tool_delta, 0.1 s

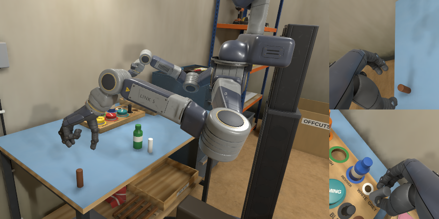R -202 367 1290, 1 100 0, -96 1 28, 13, tips 16 32 124, 24 59 126, 6 60 125, -10 43 56, -22 42 51. L -227 348 630, -1 100 0, 98 1 -18, 56, tips 15 -11 124, 24 -82 125, 7 -82 125, -10 -40 66, -21 -39 60. Base. Camera 501, 2 33 94, 100 -7 0

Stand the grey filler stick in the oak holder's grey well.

R474515501499500506487t500508498i499495498m500496498r500500500l500500500 L500500500500500500501t500500500i500500500m500500500r500500500l500500500 B500500500
